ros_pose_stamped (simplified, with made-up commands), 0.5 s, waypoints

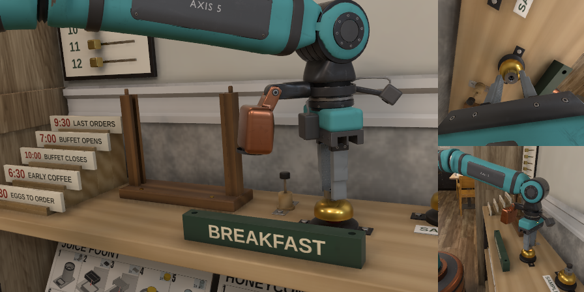R 722 -296 925, 0 0 -100, -59 -80 0, 35. Camera 151 -645 1129, 68 70 -20, 71 -71 -7
pose: {position: {x: 0.7218, y: -0.2962, z: 0.9249}, orientation: {x: 0.950, y: -0.312, z: 0.002, w: 0.000}}
gripper: {position: 0.0348}

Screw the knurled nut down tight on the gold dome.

pose: {position: {x: 0.7222, y: -0.2977, z: 0.9243}, orientation: {x: 0.725, y: -0.689, z: 0.000, w: 0.001}}
gripper: {position: 0.0000}
